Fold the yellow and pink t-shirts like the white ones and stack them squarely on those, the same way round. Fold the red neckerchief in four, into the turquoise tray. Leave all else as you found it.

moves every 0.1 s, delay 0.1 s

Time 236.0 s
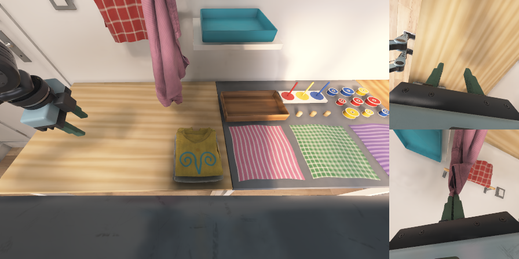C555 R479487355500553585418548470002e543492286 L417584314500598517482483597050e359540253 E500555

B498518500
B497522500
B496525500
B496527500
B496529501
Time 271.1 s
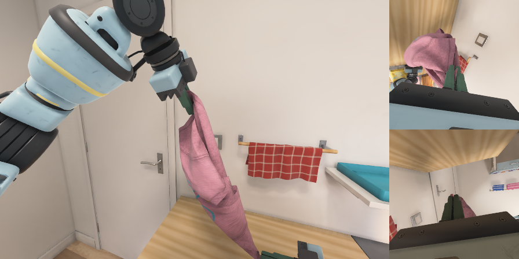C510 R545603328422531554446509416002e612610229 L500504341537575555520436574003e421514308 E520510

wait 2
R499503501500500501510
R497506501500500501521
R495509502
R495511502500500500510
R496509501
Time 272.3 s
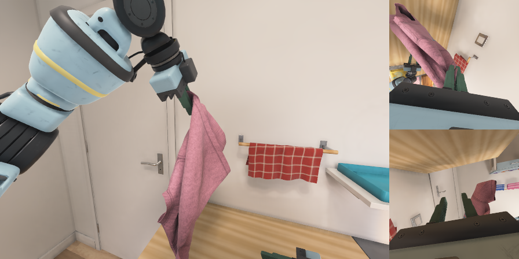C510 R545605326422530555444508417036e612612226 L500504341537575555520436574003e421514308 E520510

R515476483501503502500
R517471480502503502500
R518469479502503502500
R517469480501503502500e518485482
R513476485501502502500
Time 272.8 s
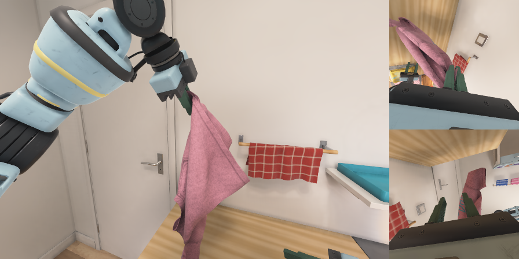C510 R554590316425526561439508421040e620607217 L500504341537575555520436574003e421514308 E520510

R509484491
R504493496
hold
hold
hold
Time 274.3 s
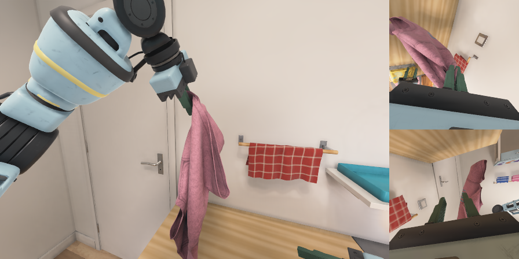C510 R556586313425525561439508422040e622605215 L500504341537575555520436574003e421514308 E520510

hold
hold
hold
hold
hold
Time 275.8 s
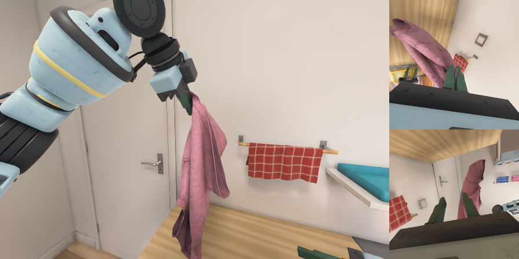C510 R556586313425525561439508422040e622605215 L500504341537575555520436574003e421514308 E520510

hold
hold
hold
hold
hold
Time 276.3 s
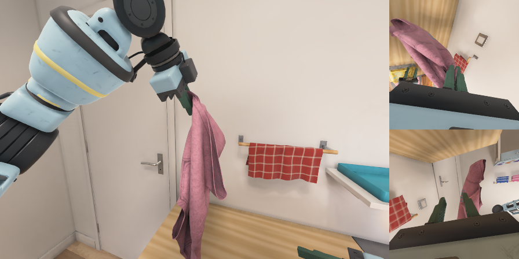C510 R556586313425525561439508422040e622605215 L500504341537575555520436574003e421514308 E520510

hold
hold
hold
hold
hold
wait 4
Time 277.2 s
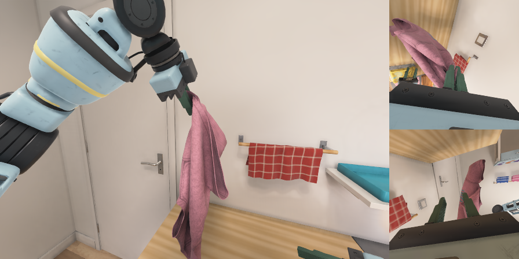C510 R556586313425525561439508422040e622605215 L500504341537575555520436574003e421514308 E520510

hold
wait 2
R498496498501501500503
R494491497501503500509
R488484494501505499500
R483477492502506498507
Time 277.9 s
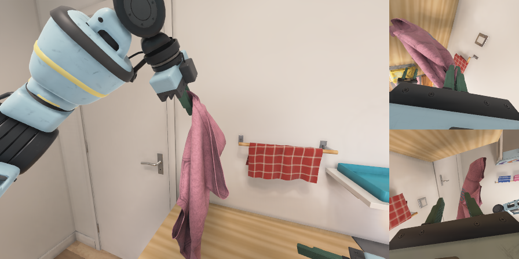C510 R553582312428524565435510424049e623603215 L500504341537575555520436574003e421514308 E520510

R479471491503507497500
R475468491503508497505
R474468493502509497500
R474470496502509498504
R474470498502509498500
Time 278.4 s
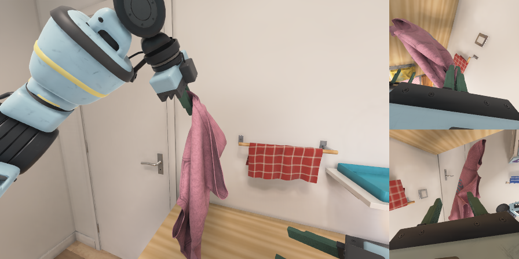C510 R541566308440524576426517436065e621600228 L500504341537575555520436574003e421514308 E520510

R474471500502509498504
R473472501502509497500
R473474502501509497500
R475477503501508498500
R478481504501507498500
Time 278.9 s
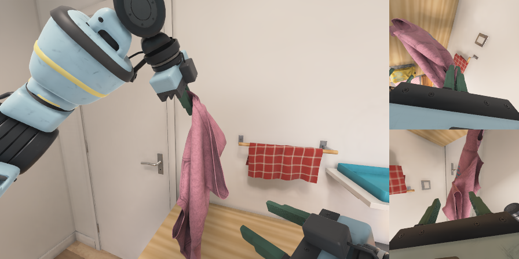C510 R528552309453524585418523448069e610593249 L500504341537575555520436574003e421514308 E520510

R484487504501505498500
R491492503501503499500
R496497501
hold
hold
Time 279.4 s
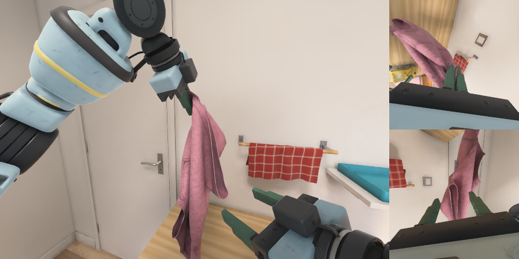C510 R522547310460524588415525454069e601585261 L500504341537575555520436574003e421514308 E520510

hold
R499500502
R498501505500500500497
R496503510
R495505515500500500495
R493506519
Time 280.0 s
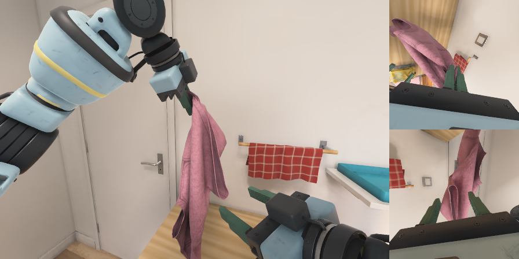C510 R520548314459524588415525454062e599586261 L500504341537575555520436574003e421514308 E520510

R492506521500500500495
R491506521
R491506521500500500497
R493505519
R494505516
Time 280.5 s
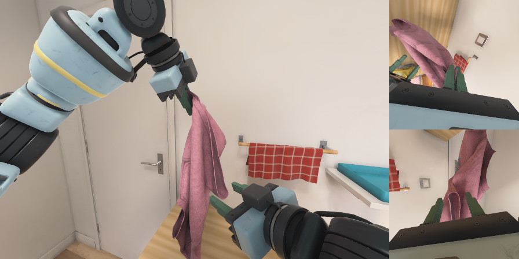C510 R516551325460524588415525454054e595588263 L500504341537575555520436574003e421514308 E520510

R495504512
R497502507
R499501503
hold
R500500500
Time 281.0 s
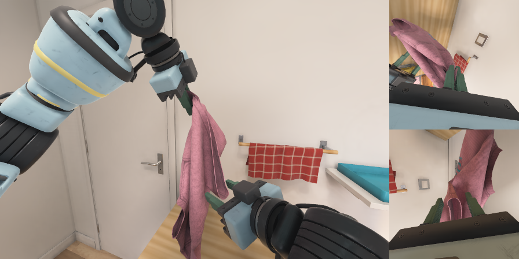C510 R514553329459524588415525454054e593588264 L500504341537575555520436574003e421514308 E520510

R500500500500500500482
hold
R500500500
hold
R500500500500500500485
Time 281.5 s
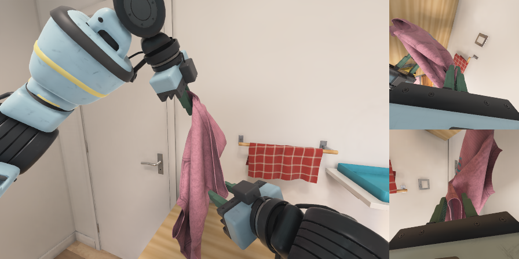C510 R514553329460524588415525454036e593588264 L500504341537575555520436574003e421514308 E520510

hold
R500500500500500500497
R500500500500500500490
hold
R500500500500500500497
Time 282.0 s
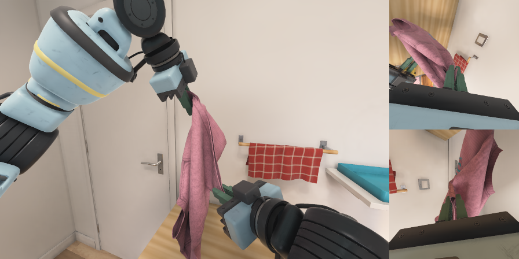C510 R514553329459524588415525454011e593588264 L500504341537575555520436574003e421514308 E520510

hold
R500500500500500500504
R500500500500500500495
hold
hold
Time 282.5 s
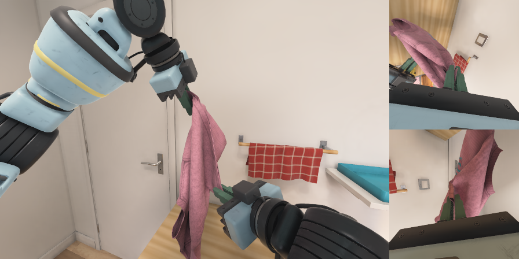C510 R514553329459524588415525454003e593588264 L500504341537575555520436574003e421514308 E520510

hold
hold
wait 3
R502499498499500498500 L498500500
R505497497499501496500 L496501501
R509494496498501493500 L492502503
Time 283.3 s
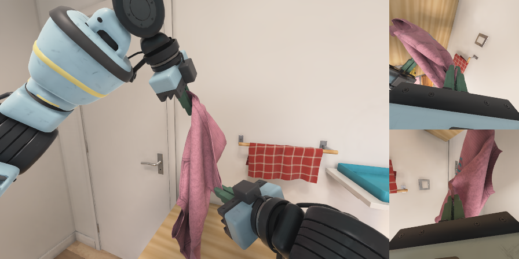C510 R515552329460525588415526454003e593588264 L499504341537575555520436574003e421514308 E520510

R513492494497500490500 L489502504
R516489493496500487500 L486503505
R518487492496500485500 L485504505
R518486492496500484500 L485505505
R518485493495500485500 L487506505
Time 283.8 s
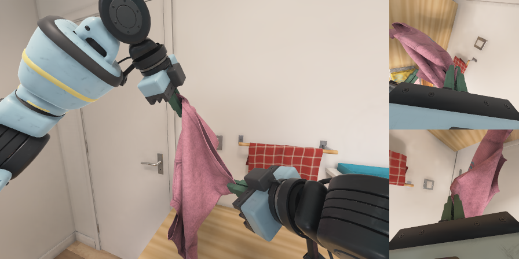C510 R524546325469540586424543452003e599572266 L492506344537575555520436574003e414518308 E520510

R517484494495500485500 L488506505
R516483494495500485500 L489506504
R515482494494499485500 L490506503
R514481495494499485500 L491507503
R513480496494499485500 L491508502
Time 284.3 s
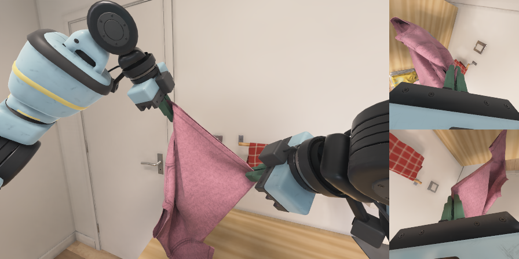C510 R532538322480554582437556447003e601558266 L487510346537575555520436574003e410521308 E520510

R512479496494499485500e499461496 L492508502e490504498
R512478496493499486500e502456491 L492508502
R512476496493499486500e501454488 L492509501
R511475497493498486500e498454486 L493511500e493504499
R510474498493498487500e495454484 L494511500e491507499
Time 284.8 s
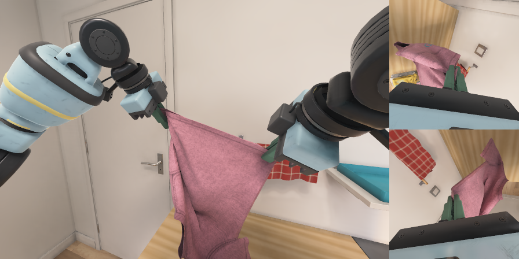C510 R539524320496568573456564437003e601532261 L482515347537575555520436574003e404525307 E520510

R509477499493498488500e493460485 L495511501
R507478499494498489500e491465486 L496508500
R505485499496499492500e492477491 L498506500
R503490499498500496500e495485493 L499504500
R502495500499500498500 L499502500
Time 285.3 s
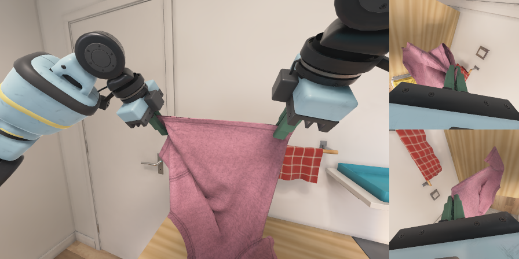C510 R543514319506575566468564430003e597515255 L480519347537575555520436574003e401527307 E520510

hold
hold
hold
hold
hold
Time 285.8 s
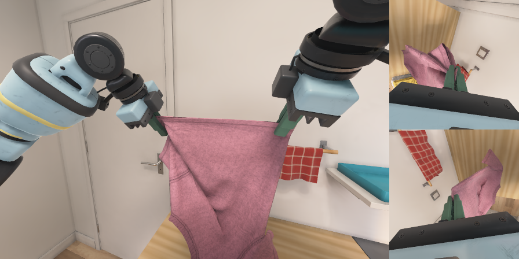C510 R543514319507575566469564430003e596515255 L480519347537575555520436574003e401527307 E520510

hold
hold
hold
hold
hold
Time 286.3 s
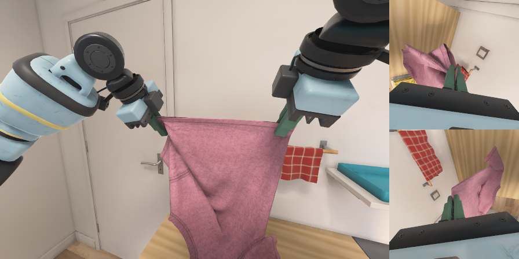C510 R543514319507575566469564430003e596515255 L480519347537575555520436574003e401527307 E520510

hold
hold
hold
hold
hold
hold
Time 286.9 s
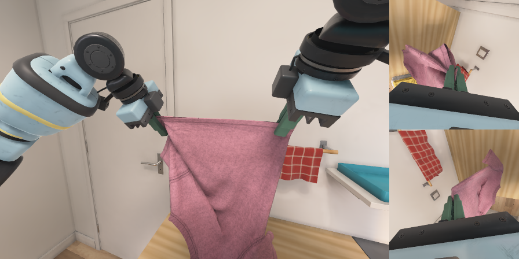C510 R543514319507575566469564430003e596515255 L480519347537575555520436574003e401527307 E520510

hold
hold
hold
R502499499e503497496 L503502499500500499500
R505498498e505495493 L507506497500499496500
R510496497e508493489 L513512494499499492500
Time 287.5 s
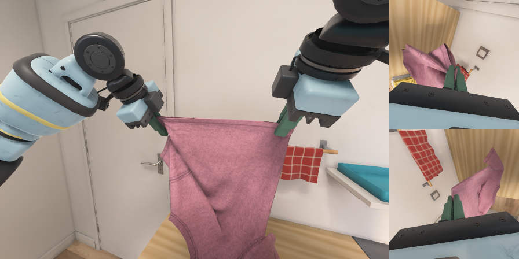C510 R544514319507575566469564430003e598514253 L481520347538575555519436574003e400528307 E520510

R514496496e510496489 L518517492498499489500
R517493494 L524520490498499486500
R518493494 L528523489497498485500
R517492494 L529523488497498484500
R517493494 L530522488497499484500
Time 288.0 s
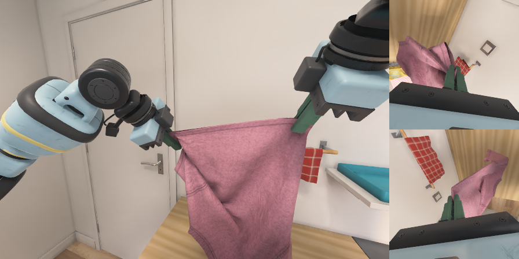C510 R552511317506575566469564430003e603513248 L493530342552567554502437577003e399537309 E520510

R515494495 L531522488496499485500
R514495496 L531521488496499485500
R513495497 L532521488496499485500
R511495496 L532520487496499486500e510515508
R510496496 L533519487496500487500e514512508
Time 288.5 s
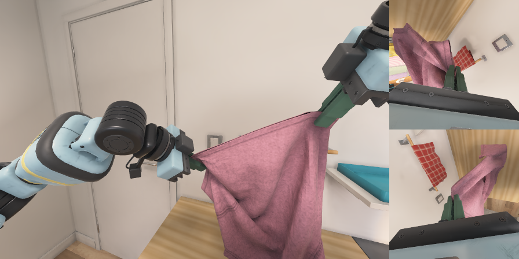C510 R559508315506575566469564430003e606514246 L508541336566555551484443581003e401544313 E520510

R510496497 L533518487496500487500
R509496497 L534517488496500487500
R509498498 L535519488495500487500
R508497498 L535517487495500487500
R507497498 L535516487495500488500
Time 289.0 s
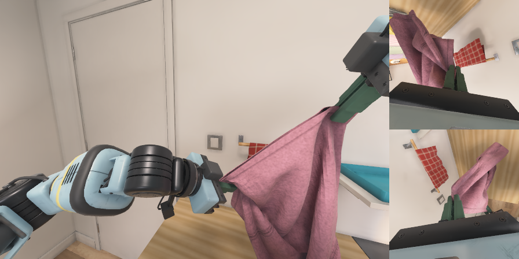C510 R564506313507575566469564430003e609514243 L526551329578541547472455585003e411553318 E520510

R506497498 L536516487495500489500
R505498498 L536516487495500489500e532525505
R504498499 L533514488496500490500
R503498499 L528511490497500491500
L520507493497500494500
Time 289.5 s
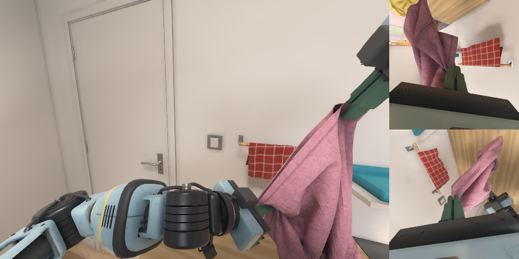C510 R567505312507575565469564430003e610514242 L545559322585528544464470588003e428566321 E520510

R501500500 L512504496498500497500
L505502498
L502501499500500499500
hold
hold
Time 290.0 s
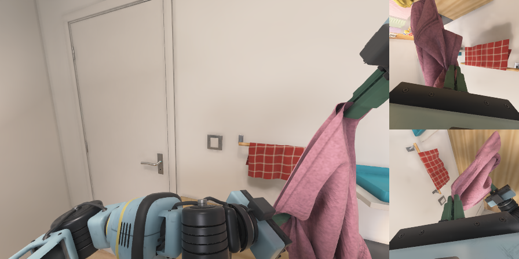C510 R568504312507575566468564430003e610514242 L552561320587524543462475589003e434572321 E520510

hold
hold
hold
hold
L499500500500500500510
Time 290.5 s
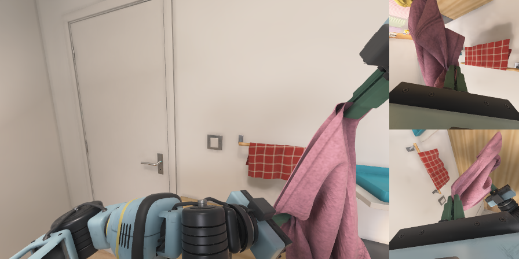C510 R568504312507575565468564430003e610514242 L552561320587524543462475589003e434572321 E520510

L499500500500500500505
L500500500500500500516
L500500500
L498500499500500500526
L496499498
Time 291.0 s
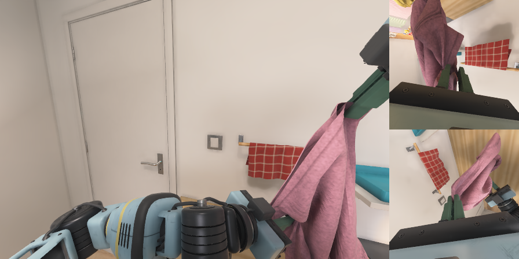C510 R568504312507575566468564430003e610514242 L551561320587524543462475589028e434572321 E520510

L495498497500500500514
L493497496
L491497495500500500510
L486495493
L481494491500500500507
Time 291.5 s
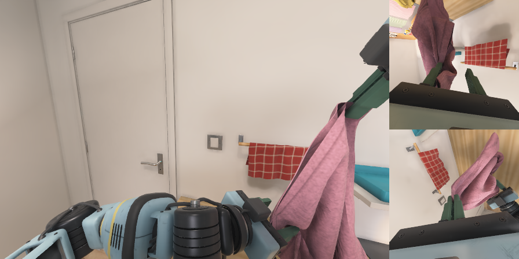C510 R567504312506575566468564430003e610514242 L548560318587524543462475589060e432571321 E520510

L477492489e481491499
L475491488500500500503
L474490487
L476492487
L482494491
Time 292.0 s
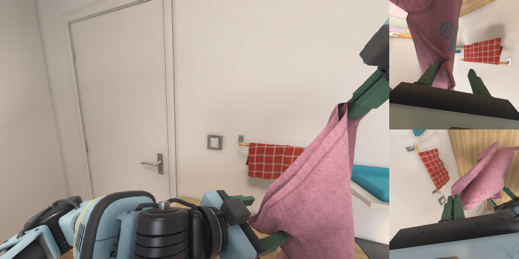C510 R568504312506575566468564430003e610514242 L535556311587524544462475589070e420567320 E520510

L489496495
L495498498
hold
hold
hold
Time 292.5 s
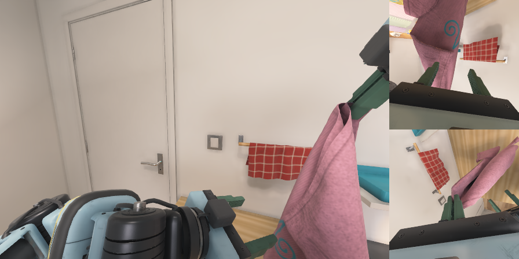C510 R568504312507575565468564430003e610514242 L530554309587524543462475589070e417566319 E520510

hold
hold
hold
hold
hold
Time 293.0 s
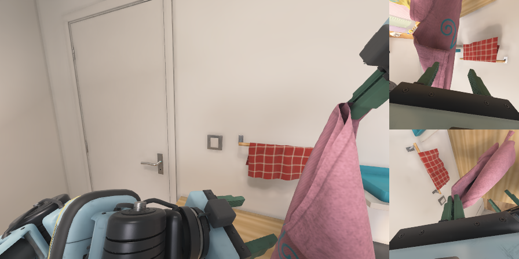C510 R568504312507575566468564430003e610514242 L530554309587524544462475589070e417566319 E520510

hold
hold
hold
hold
hold
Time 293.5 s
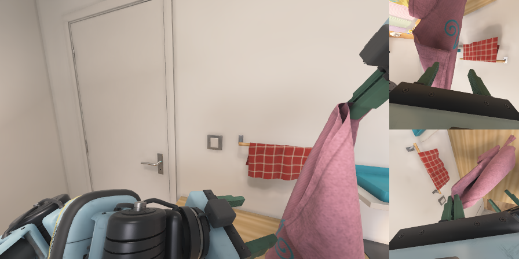C510 R567504312507575566468564430003e610514242 L530554309587524544462475589070e417566319 E520510

hold
hold
hold
hold
hold
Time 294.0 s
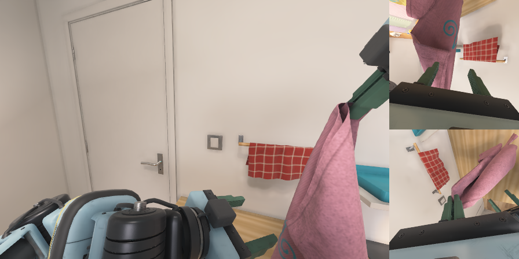C510 R568504312507575566468564430003e610514242 L530554309587524543462475589070e417566319 E520510

hold
hold
hold
hold
hold
